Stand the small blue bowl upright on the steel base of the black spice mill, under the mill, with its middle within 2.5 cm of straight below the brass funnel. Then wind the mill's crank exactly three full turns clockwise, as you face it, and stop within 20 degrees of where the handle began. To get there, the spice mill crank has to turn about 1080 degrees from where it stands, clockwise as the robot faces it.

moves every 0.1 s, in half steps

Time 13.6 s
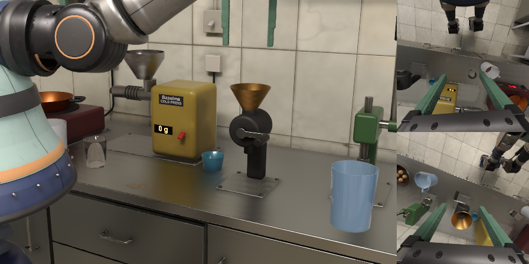C516 R527525502500600500403500522080e522477431 L437525531500600499403500523080e367476519

hold
R500506500503500500500
R497514500506500499500
R494530501512500497500
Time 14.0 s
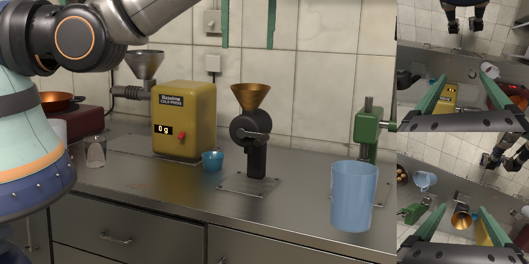C516 R527527502500600503403500522080e523478430 L437525531500600499403500523080e367476519

R490548503519500495500
R488562503523500493500
R486566504525502494500
R486566504525502494500
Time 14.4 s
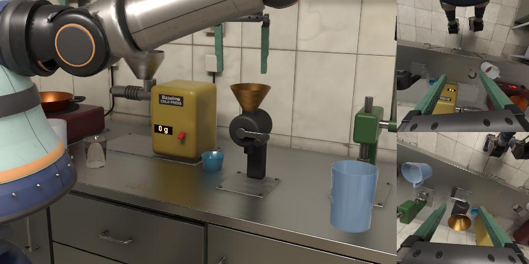C516 R524539503505598519403500523080e529493422 L436525531500600499403500523080e367476519

R487554507522502495500e519600482
R486540512517502495500e503538480
R485532509514504496500e491484473
R488534506514504496500
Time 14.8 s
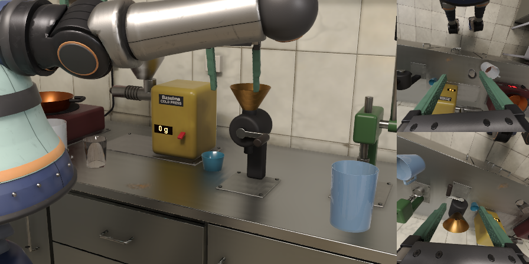C516 R521549505509594534403501525080e530504417 L436525531500600499403500523080e367476519

R485542509514506496500
R477558520521510493500
R465570531526514490500
R455570538526518490500
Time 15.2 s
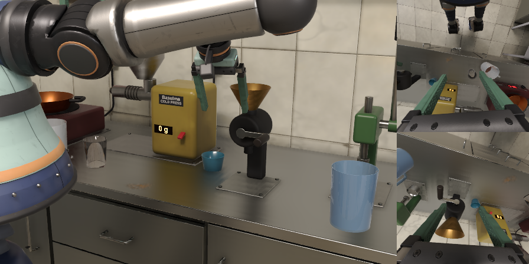C516 R516560509517588545405502531080e530502415 L436525531500600499403500523080e367476519

R451564546523522490500
R455552551520528490500e516654589
R457544555520530490500e492654603
R456542565519528489500e472640610
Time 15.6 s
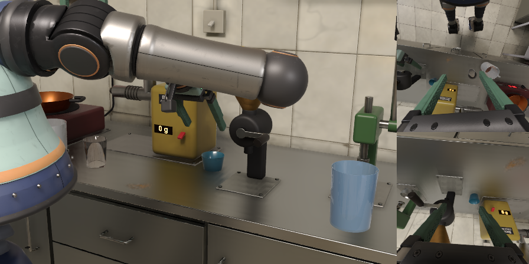C516 R504574521534577554414502551080e532531433 L437525531500600499403500523080e367476519

R462548567517526491500
R474540559516518490500
R488532544512510491500
R496526538509506495500e493494538
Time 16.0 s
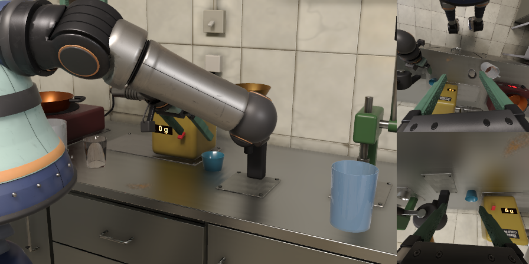C516 R499582533545570556421501561080e524550449 L436525531500600499403500523080e367476519

R494526536509506495500e510450551
R500528538509506495500e511430560
R505532539509504495500e506428561
R509534540509502495500e496430563
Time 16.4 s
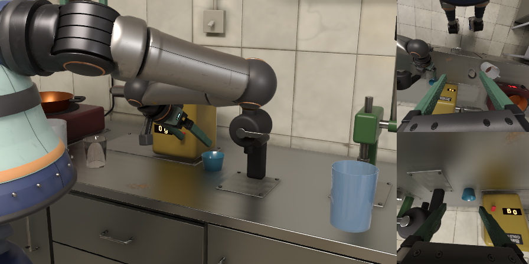C516 R499588542550562560423500564080e525538461 L437525531500600499403500523080e367476519

R512534540508502493500e486434566
R514538544508502493500e475440570
R518540548509500492500e463448573
R519532538508498493500e467462555
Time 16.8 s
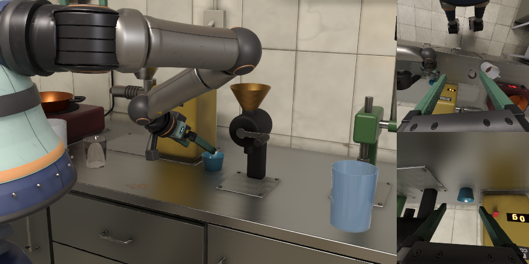C516 R503596552554555564424500565080e520525477 L437525531500600499403500523080e367476519

R514520524505498497500e476470537
R509510512501500498500e488484519
hold
R500502500500500500500
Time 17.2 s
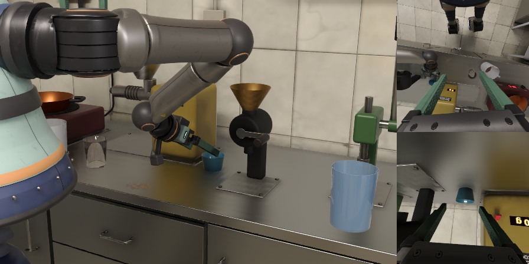C516 R504598554555553565424500564080e517521482 L436525531500600499403500523080e367476518

hold
hold
R502504504
R506508512
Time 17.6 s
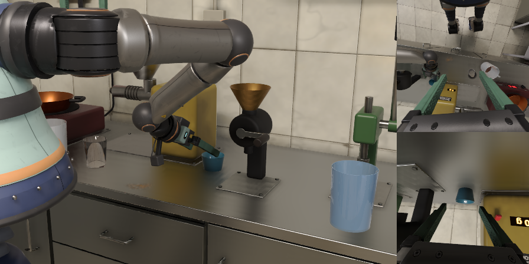C516 R505598555555553565423500564080e516521482 L437525531500600499403500523080e367476518

R513518528
R523530541
R530536546
R532536543
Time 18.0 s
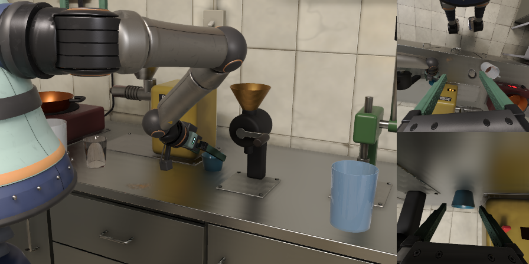C516 R509604563555553565424500565080e514525484 L437525531500600499403500523080e367476518

R524530531
R517522521
R510510510
hold
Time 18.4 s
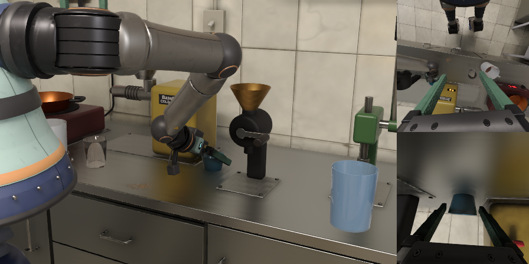C516 R513608568554553565423500564080e512528486 L437525531500600499403500523080e367476518

hold
R500500500500500500496
hold
hold
R500500500500500500496
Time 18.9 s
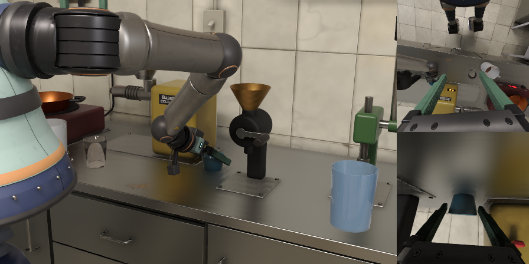C516 R513608568554553565423500564076e512528486 L437525531500600499403500523080e367476518

hold
R500500500500500500496
hold
R500500500500500500496
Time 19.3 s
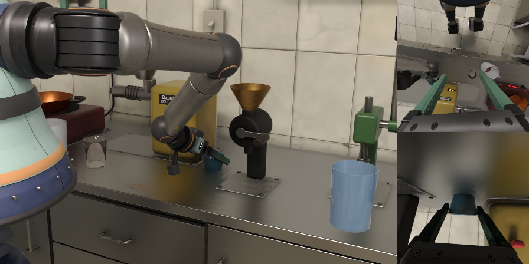C516 R513608568554553565423500564068e512528486 L437525531500600499403500523080e367476518

hold
R500500500500500500496
hold
R500500500500500500496
R500500500500500500505
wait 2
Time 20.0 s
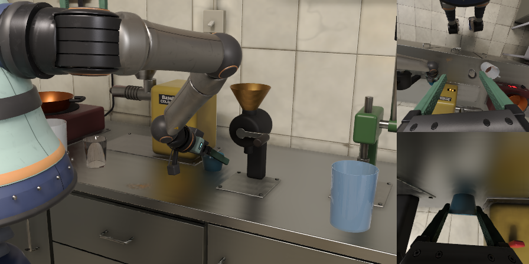C516 R513608568554553565423500564063e512528486 L437525531500600499403500523080e367476518

R500490497
R500480490500502500500
R505476474500508500500
R509476453500514500500
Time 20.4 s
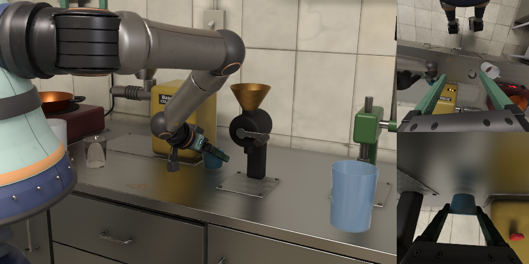C516 R513606566555553564424500565063e514526484 L437525531500600499403500523080e367476518

R514484427500522500500
R519492405500528500500e519496476
R520498394501532498500e519496476
R520502388500532497500
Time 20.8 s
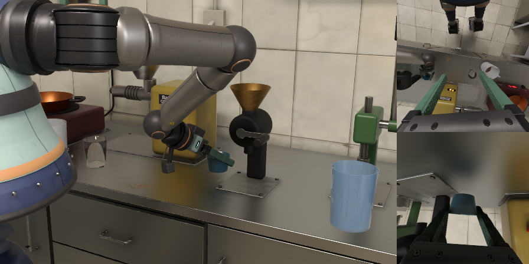C516 R517603549565553554436499577063e518524479 L437525531500600499403500523080e367475519

R518504397498528499500
R516502416500522500500
R510502442500516500500
R507500465
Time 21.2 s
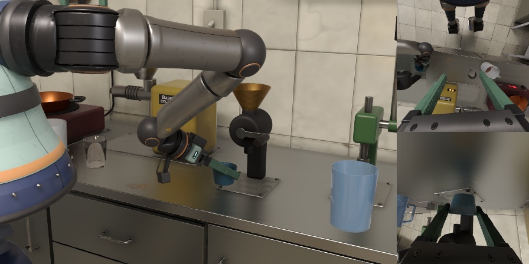C516 R520603528575553540453500588063e522526474 L437525531500600499403500523080e367476519

R505500484498504499500
R501500496
hold
hold
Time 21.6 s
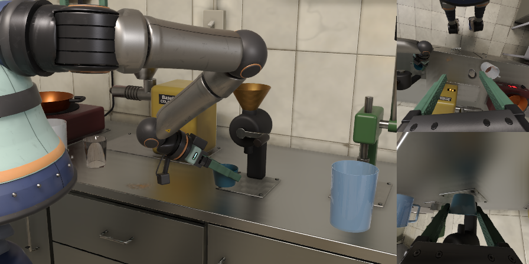C516 R521603526576553539454500589063e522526473 L437525531500600499403500523080e367476519

R508502503
R517504508
R530506514
R541508519
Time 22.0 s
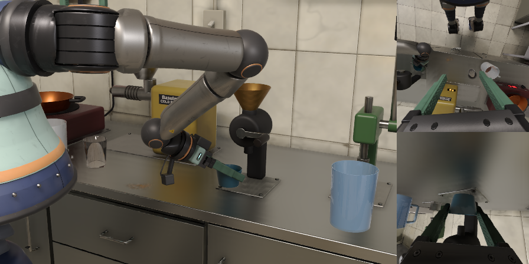C516 R524604527576553539454501589063e523526472 L437525531500600499403500523080e367476519

R544512522
R542514521
R530514514
R515510507
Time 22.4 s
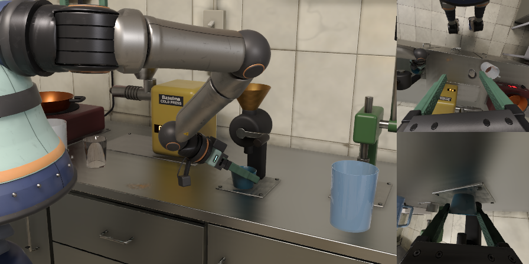C516 R533607532576553539454501589063e523526471 L437525531500600499403500523080e367476519

R505506504
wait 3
R500500500500500500500
hold
hold
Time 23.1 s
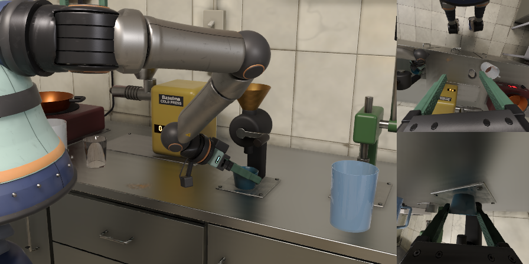C516 R534607532576552539454500589063e523526471 L437525531500600499403500523080e367476519

hold
R500500500500500500517
hold
hold
hold
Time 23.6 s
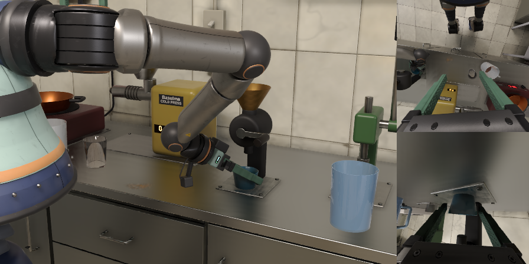C516 R534607532576552539454500589080e523526471 L437525531500600499403500523080e367476519

hold
hold
R497500498
R488500493
R476498486499500502500
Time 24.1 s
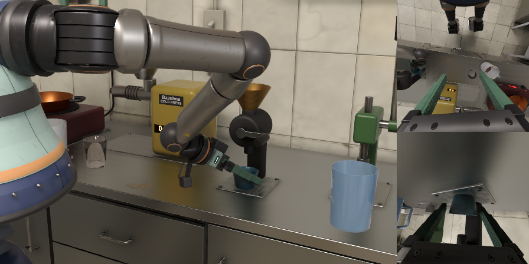C516 R533607531576553539454500589080e523526471 L437525531500600499403500523080e367476519

R463492476497498500500
R460484463493496499500
R473476451487492500500
R487470442480486500500
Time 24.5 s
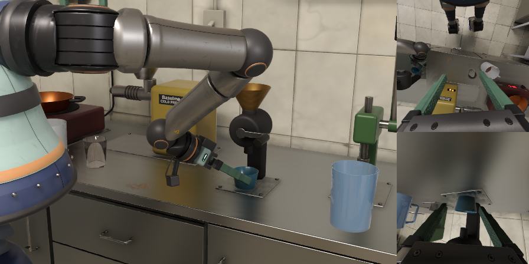C516 R525604524574555539451505587080e525524469 L436525531500600499403500523080e367476519

R500466436474482500500
R505464435472482501500e535482410
R509466441472482501500e531494400
R515466446470480499500e522496398
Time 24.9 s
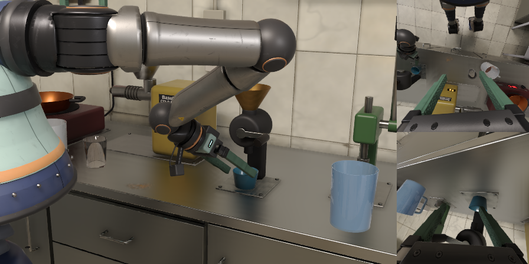C516 R526597510569563536440521577080e532520451 L436525531500600499403500523080e367476519

R516468457470480499500e516492406
R521472463470480499500e507498411
R524474470472480501500
R526476477472480501500
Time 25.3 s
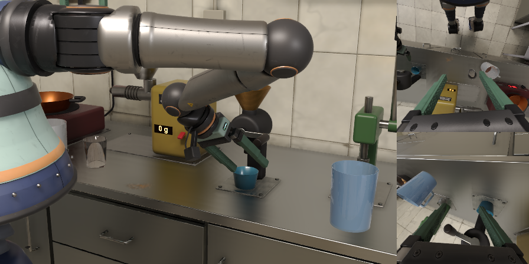C516 R531590501563570532429537560080e534519431 L437525531500600499403500523080e367476519

R525476484472480501500
R526480487474482500500
R519486492482486501500
R514490496487492500500
